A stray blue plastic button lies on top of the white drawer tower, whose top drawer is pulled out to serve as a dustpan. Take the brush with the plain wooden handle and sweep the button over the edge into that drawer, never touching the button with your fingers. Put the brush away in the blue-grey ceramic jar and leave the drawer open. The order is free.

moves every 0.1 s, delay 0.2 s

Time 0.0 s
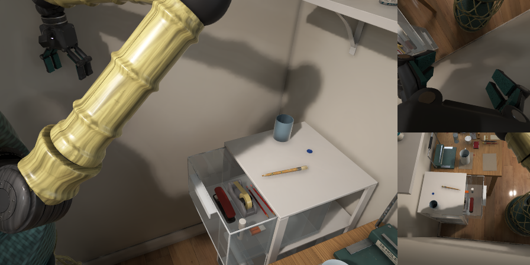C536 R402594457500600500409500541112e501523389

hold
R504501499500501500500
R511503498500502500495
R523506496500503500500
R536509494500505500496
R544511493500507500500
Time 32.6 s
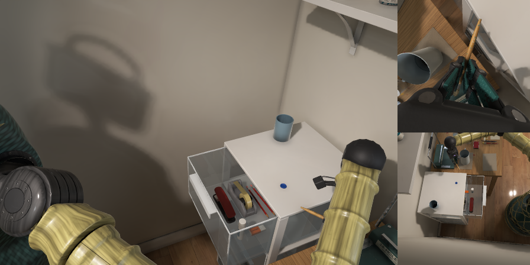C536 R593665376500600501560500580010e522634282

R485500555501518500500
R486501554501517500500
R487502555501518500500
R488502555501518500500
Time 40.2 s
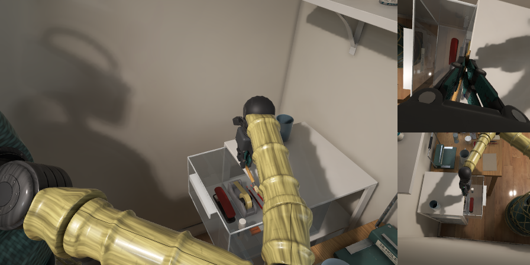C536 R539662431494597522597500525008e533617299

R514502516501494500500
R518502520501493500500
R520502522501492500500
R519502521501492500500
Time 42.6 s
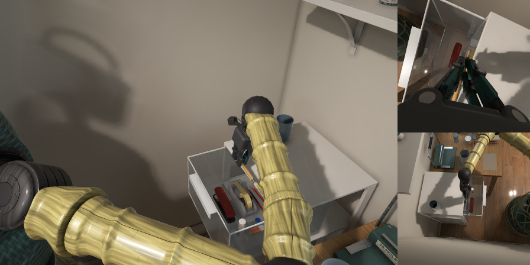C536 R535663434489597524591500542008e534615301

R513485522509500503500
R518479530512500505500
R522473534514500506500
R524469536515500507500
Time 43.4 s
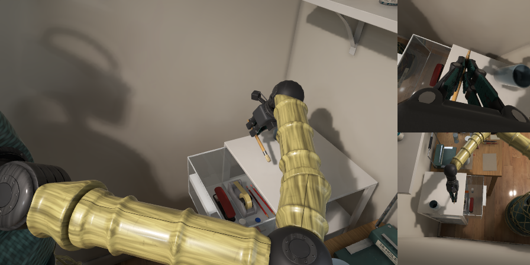C536 R551645457476583551591501542008e537607309

R526467533516500507500
R528468534516500507500
R529471534517501507500
R529475534517501507500e505496527
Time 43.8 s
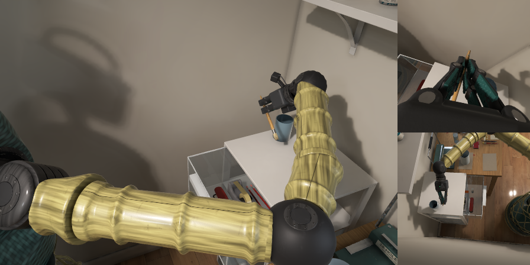C536 R564630473467563570591501542008e539598321

R529483531516501507500e505500528
R527490528515501506500
R520494522512501505500
R511498514508501503500e502511512
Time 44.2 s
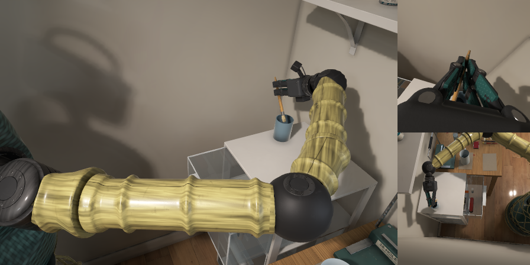C536 R576622485462545581591501542008e541596330

R504499506
hold
R497498501
hold
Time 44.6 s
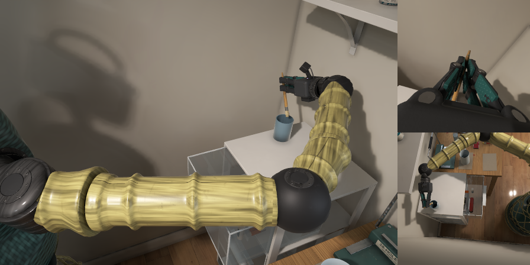C536 R582622490461535585591500541008e542599336

hold
hold
R495498501
R494498501
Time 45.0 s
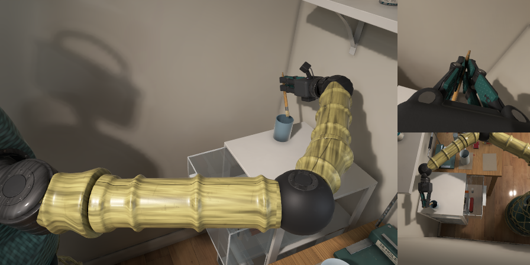C536 R581622490461535585591500541008e542599337

R494498501
hold
hold
hold
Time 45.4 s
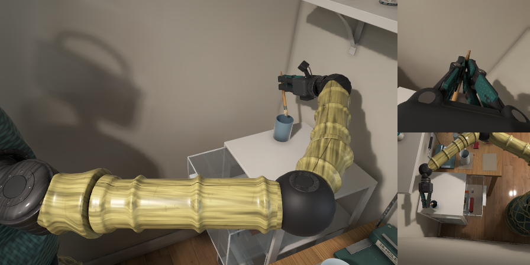C536 R580621490461535585591500541008e542598336

R500508499
R501516497e501512499
R502525496e501516498
R503533494
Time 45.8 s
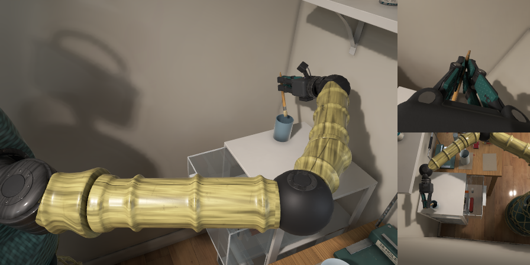C536 R580624490461535585591500541008e542600336

R504535494
R504533494e501515499
R503527495e501513500
R502520496e500510498
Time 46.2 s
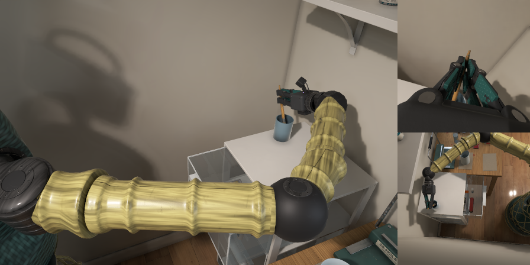C536 R580636488461535585591500541008e542604335

R501513497
R500511498
R499505499
hold
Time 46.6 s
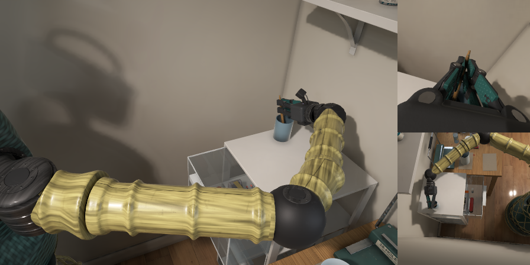C536 R582645486461535585591500541008e542609334

hold
hold
R496499502500500500519
hold
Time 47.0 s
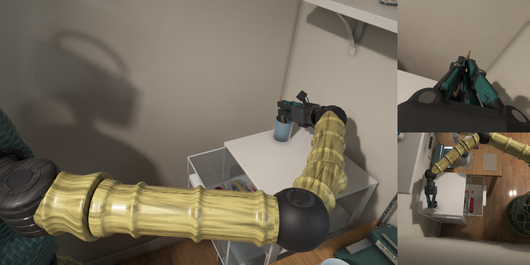C536 R582646486461535585591500541008e542609334

R496499501
hold
R497498500500500500510
R499493498
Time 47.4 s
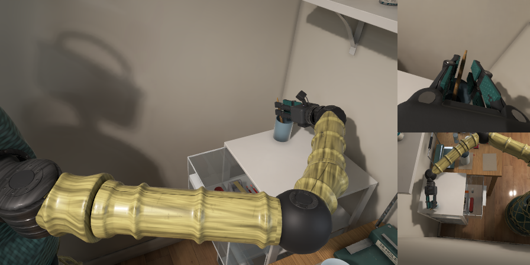C536 R582646486461535585591500541028e542608334

R502486494500500500527
R504475488
R506466483500500499540
R508461481
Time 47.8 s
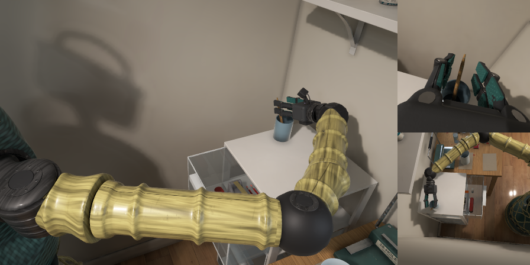C536 R583641485461535585591500541060e542608333

R507464482500499500524
R505472487
R504482491
R502492496
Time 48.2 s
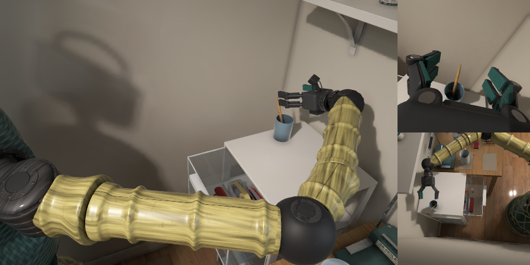C536 R586625477461535585591499542100e541606327

R500498499
hold
hold
hold
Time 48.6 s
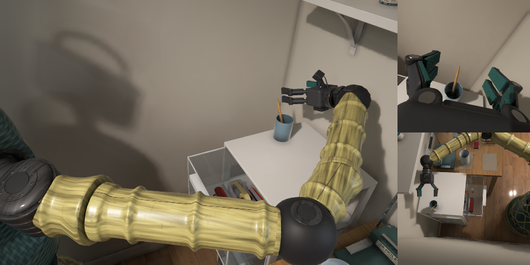C536 R587622475461535585591500542100e541605326

hold
R498500500
R499501500
hold
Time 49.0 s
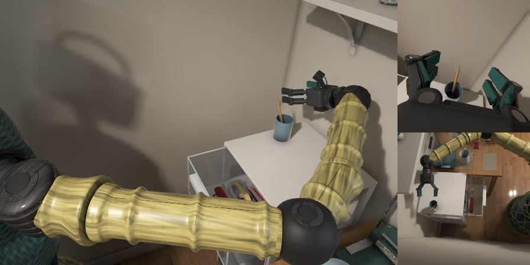C536 R587622475461535585591500542100e541605326

R498500501
hold
hold
hold
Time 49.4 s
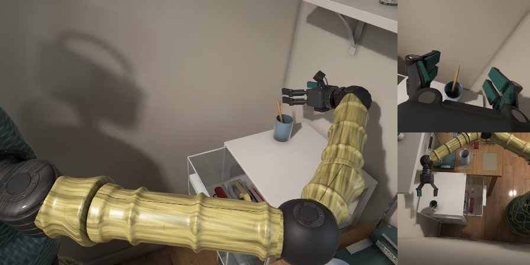C536 R587622475461535585591500542100e541605326

hold
hold
hold
hold
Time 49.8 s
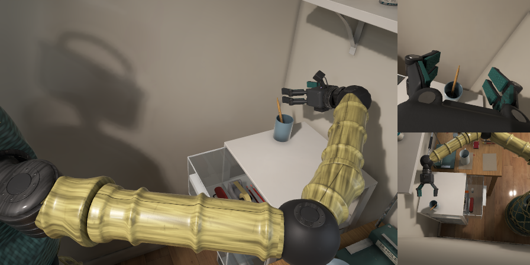C536 R587622475461535585591500542100e541605326

hold
hold
hold
hold
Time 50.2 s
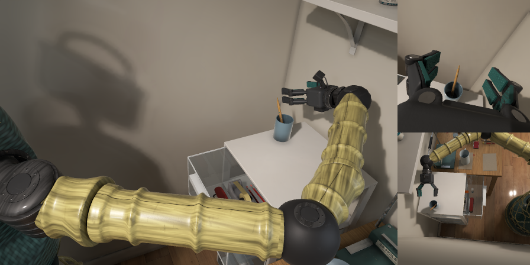C536 R587622475461535585591500542100e541605326

done
